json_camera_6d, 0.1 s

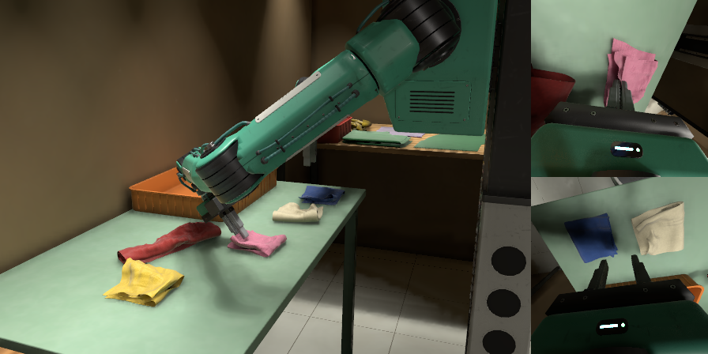R 133 -51 1548, 1 97 26, -37 24 -90, 44. L -59 143 1281, 56 83 -1, 74 -51 -44, 2. Base. Camera 489, -1 -97 -26
{"right": {"position": [0.133, -0.051, 1.548], "rotation": [0.929, 0.089, -0.360, -0.371, 0.241, -0.897], "gripper": 0.044}, "left": {"position": [-0.059, 0.143, 1.281], "rotation": [0.369, -0.238, 0.898, 0.741, -0.507, -0.439], "gripper": 0.002}, "base": [0.000, 0.000, 0.000]}

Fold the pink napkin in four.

{"right": {"position": [0.133, -0.051, 1.548], "rotation": [0.929, 0.090, -0.360, -0.371, 0.241, -0.897], "gripper": 0.044}, "left": {"position": [-0.059, 0.143, 1.281], "rotation": [0.369, -0.238, 0.899, 0.742, -0.508, -0.439], "gripper": 0.004}, "base": [0.000, 0.000, 0.000]}
